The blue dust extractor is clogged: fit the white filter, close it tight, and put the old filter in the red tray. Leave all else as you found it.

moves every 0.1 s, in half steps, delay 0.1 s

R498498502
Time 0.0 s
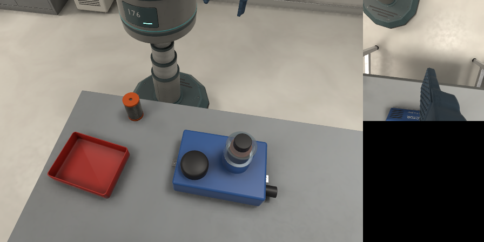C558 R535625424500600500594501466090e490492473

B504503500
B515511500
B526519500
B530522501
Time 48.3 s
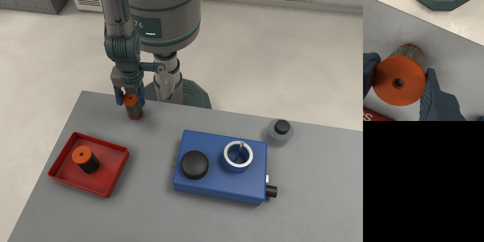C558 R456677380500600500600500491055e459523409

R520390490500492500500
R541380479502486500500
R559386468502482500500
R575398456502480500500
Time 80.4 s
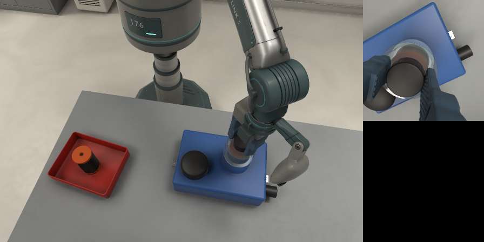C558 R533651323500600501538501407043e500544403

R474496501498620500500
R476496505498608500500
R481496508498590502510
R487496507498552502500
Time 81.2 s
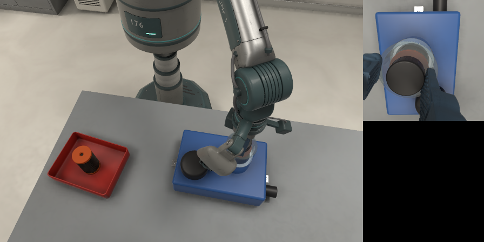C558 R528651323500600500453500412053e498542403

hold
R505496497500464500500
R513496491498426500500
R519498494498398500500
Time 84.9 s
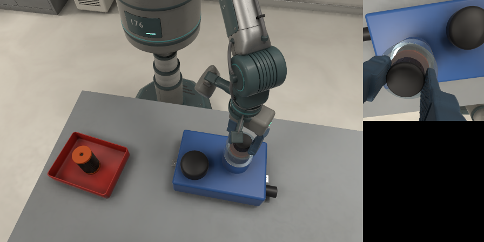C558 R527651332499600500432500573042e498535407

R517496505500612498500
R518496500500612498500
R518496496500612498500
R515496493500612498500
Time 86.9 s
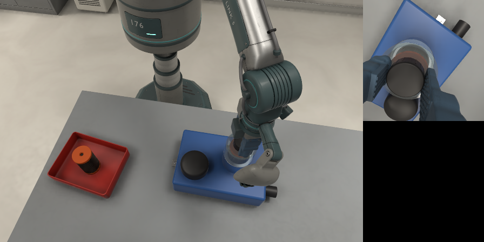C558 R531651323500600500500500400042e499543403

R486496511500564500500
R488496513500564500500
R487496515500566502500
R489496517502564500500
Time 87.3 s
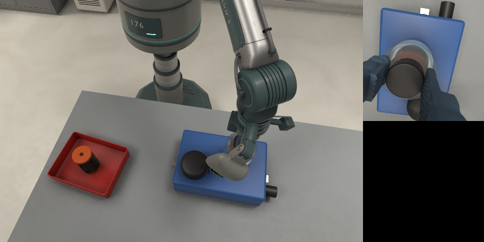C558 R529651323500600499458500409044e498541403

R491496516502542500500
hold
hold
hold
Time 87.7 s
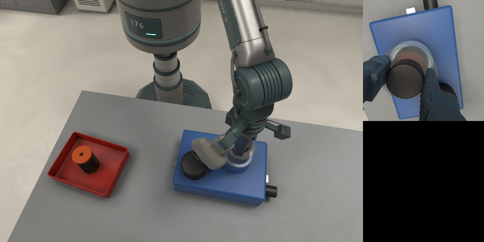C558 R528651323500600499437500422043e498540403

R494496511502516502500
R492496512502532500500
R491498514500542500500
R493498514500540500500
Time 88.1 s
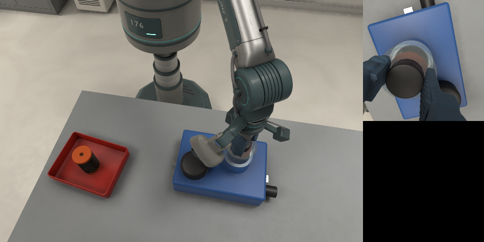C558 R527651324500600500428500431044e497540404

R495498513502526500500
hold
hold
R499498506502502500517
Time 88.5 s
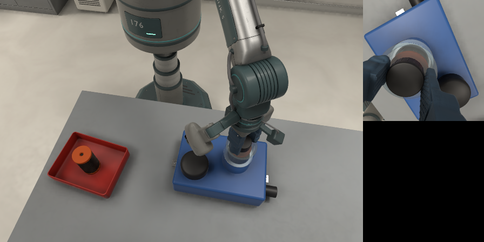C558 R527651325500600499419500442043e497539404

hold
hold
hold
R501498506500502500500
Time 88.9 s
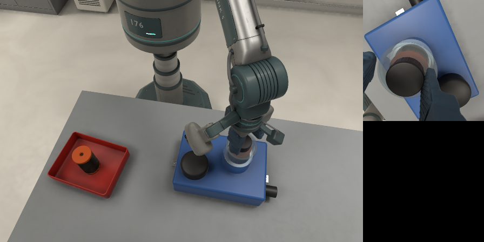C558 R526651325500600500418500443061e497539404

hold
R499494506
R497476505
R494452501500498500530
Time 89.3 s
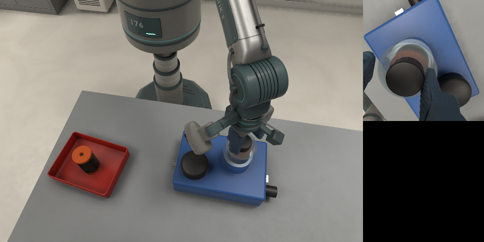C558 R526650325500600500418500443061e497539404

R494418499
R494402501
R496410501
R496436503
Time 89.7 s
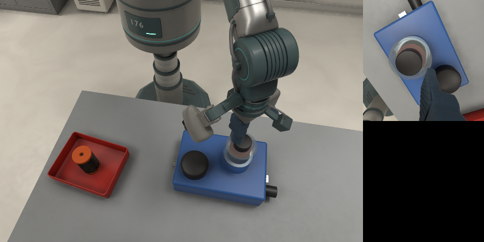C558 R526633324500600499418500443090e495531408

R498466502
hold
hold
hold
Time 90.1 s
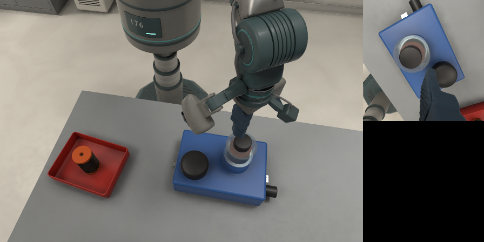C558 R526629324500600500418500443090e495530409

hold
hold
hold
hold
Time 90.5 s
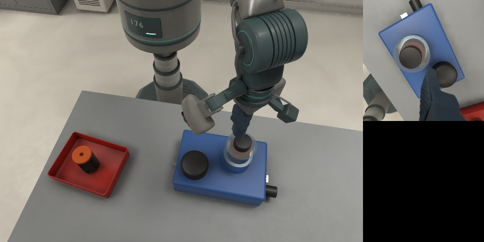C558 R526629324500600500418500443090e495530409

hold
hold
hold
hold
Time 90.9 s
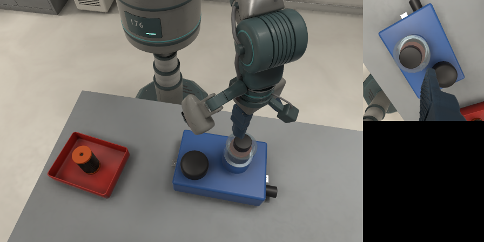C558 R526629324500600500418500443090e495530409

done
